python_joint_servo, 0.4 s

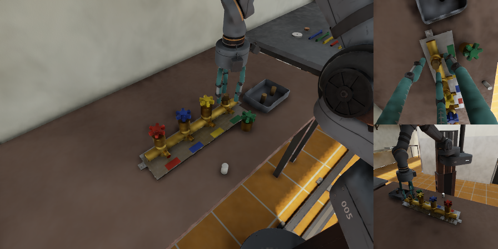R joints 56 11 46 104 -9 35 -146, 295 -480 87, 0 0 -100, -94 34 0, 58. Torso joints 816. Base. Camera 364 92 552, 10 -67 -74, -99 -9 -6
arm.servo_j([0.980, 0.191, 0.809, 1.810, -0.157, 0.606, -2.550])
arm.gripper.move(0.058)
torso.move(0.816)
base.move(0.000, 0.000, 0.000)

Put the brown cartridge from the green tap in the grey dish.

arm.servo_j([0.979, 0.192, 0.809, 1.809, -0.158, 0.607, -2.546])
arm.gripper.move(0.011)
